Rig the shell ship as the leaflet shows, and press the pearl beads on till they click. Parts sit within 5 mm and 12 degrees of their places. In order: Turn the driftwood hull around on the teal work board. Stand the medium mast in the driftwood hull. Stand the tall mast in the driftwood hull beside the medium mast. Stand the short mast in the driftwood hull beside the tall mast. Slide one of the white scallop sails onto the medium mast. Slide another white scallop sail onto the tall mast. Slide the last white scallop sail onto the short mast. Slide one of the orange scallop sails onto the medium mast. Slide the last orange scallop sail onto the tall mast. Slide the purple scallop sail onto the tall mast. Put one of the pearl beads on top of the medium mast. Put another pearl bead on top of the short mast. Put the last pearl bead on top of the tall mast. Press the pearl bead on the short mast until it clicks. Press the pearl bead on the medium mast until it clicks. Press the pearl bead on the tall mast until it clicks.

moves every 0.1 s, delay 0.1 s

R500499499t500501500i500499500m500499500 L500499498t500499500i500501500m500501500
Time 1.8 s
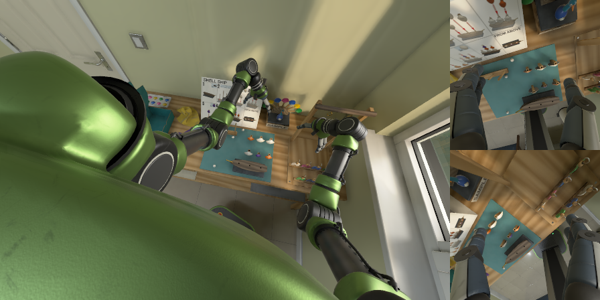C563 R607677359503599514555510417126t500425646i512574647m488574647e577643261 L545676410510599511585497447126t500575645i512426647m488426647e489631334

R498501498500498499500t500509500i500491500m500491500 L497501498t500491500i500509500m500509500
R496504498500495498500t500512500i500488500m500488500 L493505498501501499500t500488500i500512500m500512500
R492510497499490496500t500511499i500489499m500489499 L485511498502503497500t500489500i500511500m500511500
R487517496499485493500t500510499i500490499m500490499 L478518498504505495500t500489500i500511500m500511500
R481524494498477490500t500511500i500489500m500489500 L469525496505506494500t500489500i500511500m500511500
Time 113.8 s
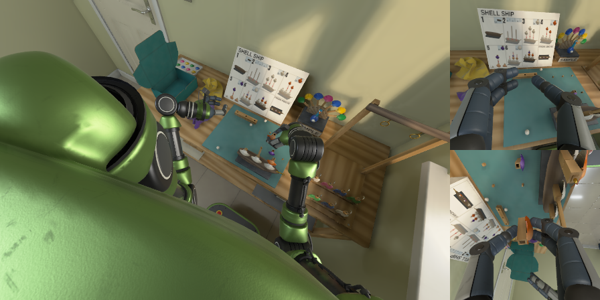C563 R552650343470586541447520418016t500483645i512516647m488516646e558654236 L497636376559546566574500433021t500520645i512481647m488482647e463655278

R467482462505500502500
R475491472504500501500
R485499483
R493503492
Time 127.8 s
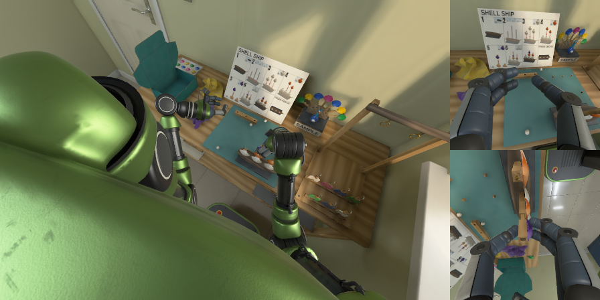C563 R542656333474595517447500415014t500484645i512515647m488515647e555653240 L497636376559546566574500433021t500520645i512481647m488482647e464655278

R500506499
R500506499
R501506499
R501506499
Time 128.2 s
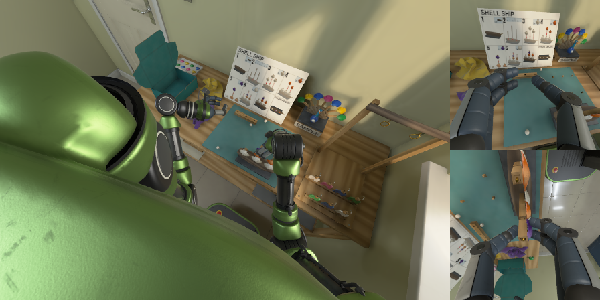C563 R542658333474595517447500415014t500484645i512515647m488515647e555654238 L497636376559546566574500433021t500520645i512481647m488482647e464655278

R501505499t500506498i500494498m500495498
Rt500499500i500499500m500499500
Rt500498500i500502500m500501500
Rt500498500i500503500m500503500
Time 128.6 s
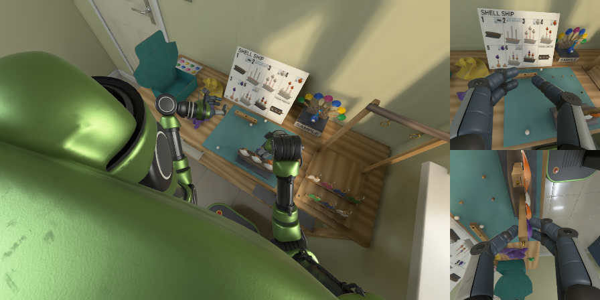C563 R542660333474595517447500415015t500483645i512515647m488515647e555654237 L497636376559546566574500433021t500520645i512481647m488482647e464655278

Rt500497500i500504500m500504500
Rt500493500i500507500m500508500
Rt500495500
Rm500504500
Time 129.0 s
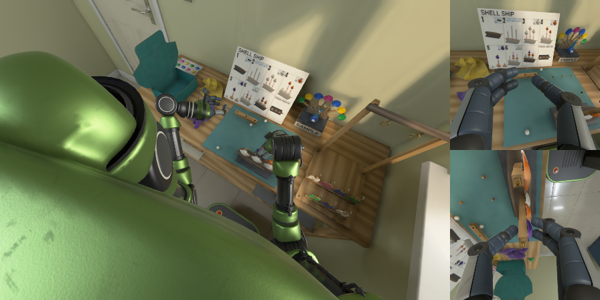C563 R542660333474595517447500415024t500479645i512519647m488519647e555654237 L497636376559546566574500433021t500520645i512481647m488482647e464655278

hold
hold
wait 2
R500489499
R498481500i500499499m500499499
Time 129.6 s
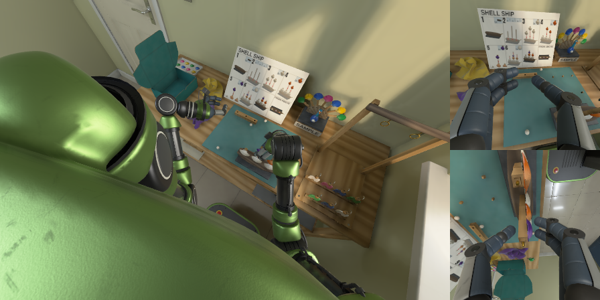C563 R542660333474595517447500415031t500476645i512523647m488523647e555654237 L497636376559546566574500433021t500520645i512481647m488482647e464655278

R491483503500498498500t500503499i500496499m500496499
R481496508499496497500t500502500i500499500m500499500
R468515514498493495500t500504499i500497499m500497499
R458528520497491493500t500508498i500494498m500494498
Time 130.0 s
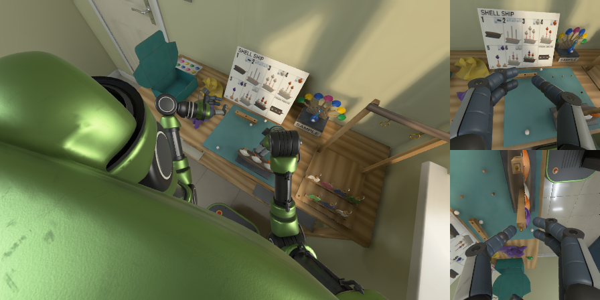C563 R538656335476596515449501414027t500478645i512521646m488521646e554653241 L497636376559546566574500433021t500520645i512481647m488482647e463655278

R452537523497490492500t500499500i500501500m500501500
R450540524497490492500t500497501m500502501
R450540523497490492500
R449540523497490492500t500498501
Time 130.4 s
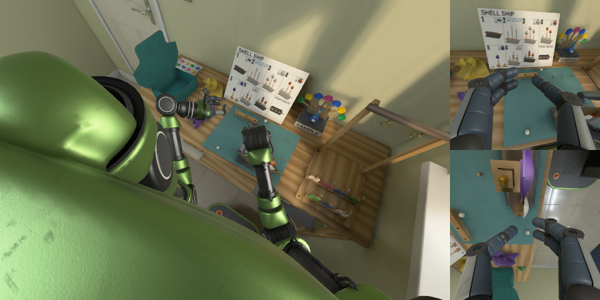C563 R522669343483598509459501409025t500479645i512521646m488520646e549651246 L497636376559546566575500433021t500520645i512481647m488482647e464655278

R450540523497490492500
R450540523497490492500
R452539523497490493500
R454536521497491493500
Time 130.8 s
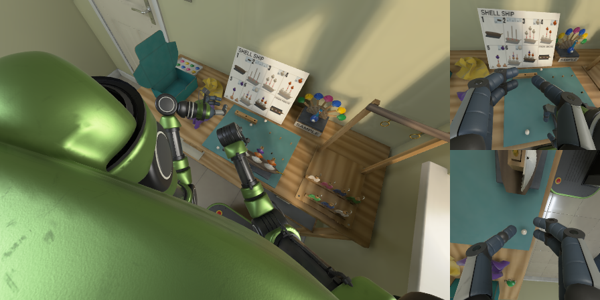C563 R505683351493600503471501404027t500477645i512522646m488521646e541647255 L497636376559546566575500433021t500520645i512481647m488482647e464655278

R463529517498493494500
R473521512499495496500
R486511506500497498500
hold
